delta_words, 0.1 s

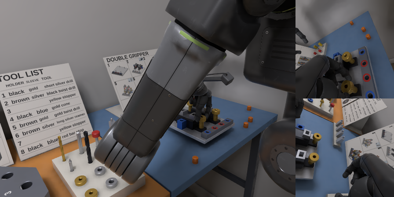R 189 273 915, 0 100 0, -97 0 -23, 21, tips 15 22 124, 15 73 125, 6 44 74, -10 40 66, -22 39 60. L 173 329 669, 0 100 1, -51 1 -86, 7, tips 5 -31 124, 25 -61 126, 7 -45 70, -10 -42 62, -21 -40 56. Base. Camera 425, -2 36 93, 100 4 0

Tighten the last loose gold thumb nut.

R right 0 close 1t500500500i500500500m500500500r500500500l500500500 L down 1 away 1 tipaway 0 close 7t506477495i496520493m500500499l500500500 B500500500
